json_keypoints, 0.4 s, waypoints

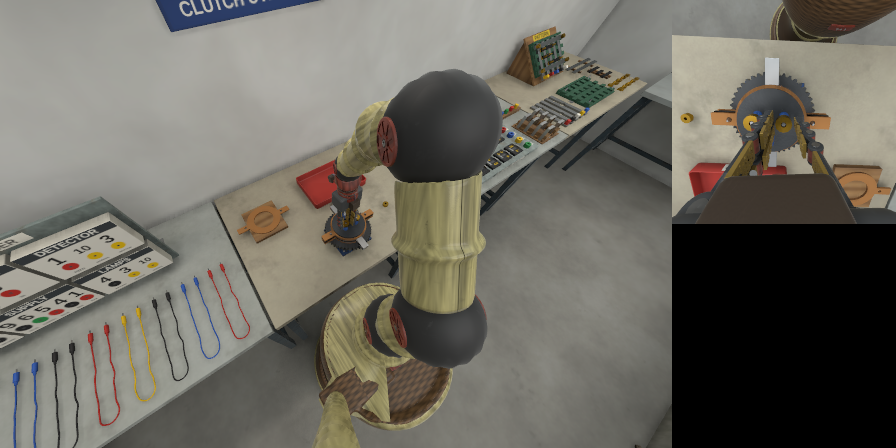R 403 -139 148, -1 0 -100, -9 100 0, 33. Camera 33 152 880, 44 -30 -85, -55 -83 0
{"arm": {"points": [404.5, -138.9, 267.5, 405.7, -165.5, 147.6, 401.1, -112.8, 147.5]}}

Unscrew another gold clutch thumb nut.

{"arm": {"points": [404.7, -139.6, 267.0, 405.2, -157.2, 147.1, 402.2, -122.5, 147.0]}}
